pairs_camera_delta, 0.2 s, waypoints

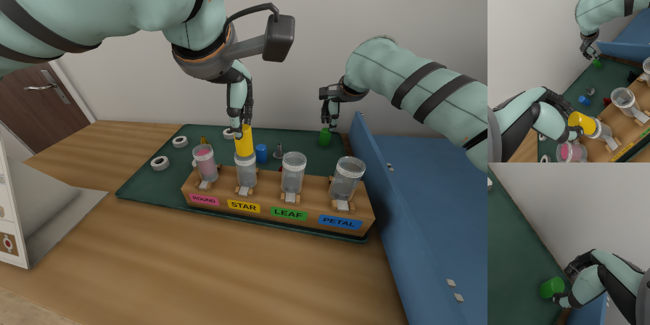R 243 -111 515, 8 76 64, 6 -64 76, 39, tips 12 13 104, 17 65 105, 3 65 105. L -4 -59 290, 8 76 64, -24 64 -73, 24, tips 13 -20 104, 18 -57 106, 3 -56 104. Base. Head 14 21. Camera 1199, -8 -76 -64

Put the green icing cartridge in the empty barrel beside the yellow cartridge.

R: position x=+1 y=+0 z=+0 grip=-1 thumb thumb_x=+0 thumb_y=+0 thumb_z=+0 index index_x=+1 index_y=+0 index_z=+0 | L: position x=+0 y=+0 z=+0 rotation rx=+0.3 ry=-0.3 rz=-0.2 grip=-15 thumb thumb_x=+1 thumb_y=-9 thumb_z=-2 index index_x=-1 index_y=+9 index_z=-2 middle middle_x=+0 middle_y=+1 middle_z=+0 | head pan=-0.1 tilt=-0.1
